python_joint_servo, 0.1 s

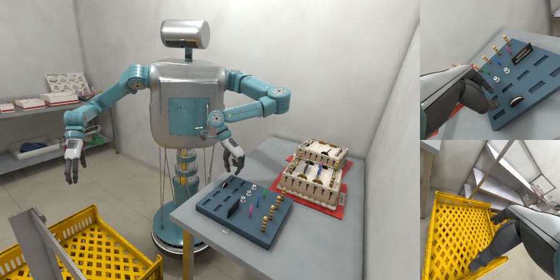R joints -37 45 37 123 54 -57 2, 325 -465 34, 0 0 -100, 100 0 0, 96, tips 15 -12 123, 21 106 124, 4 106 125. L joints 90 27 -107 118 50 -104 138, 435 149 69, 0 1 -100, -71 -70 0, 9, tips 15 -30 124, 15 -64 125, 7 -43 74. Torso joints 315. Base. Camera 1135 -107 506, -90 20 -38, 19 98 5
right.servo_j([-0.639, 0.784, 0.638, 2.149, 0.942, -0.999, 0.040])
right.gripper.move(0.096)
right.move_thumb(0.015, -0.012, 0.123)
right.move_index(0.021, 0.106, 0.124)
right.move_middle(0.004, 0.106, 0.125)
left.servo_j([1.563, 0.474, -1.872, 2.055, 0.876, -1.808, 2.417])
left.gripper.move(0.009)
left.move_thumb(0.015, -0.030, 0.124)
left.move_index(0.015, -0.064, 0.125)
left.move_middle(0.007, -0.043, 0.074)
torso.move(0.315)
base.move(0.000, 0.000, 0.000)

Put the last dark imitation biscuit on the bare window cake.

left.servo_j([1.515, 0.391, -1.895, 1.961, 0.833, -1.766, 2.424])
left.move_thumb(0.015, -0.031, 0.124)
left.move_index(0.015, -0.063, 0.126)
left.move_middle(0.007, -0.043, 0.073)
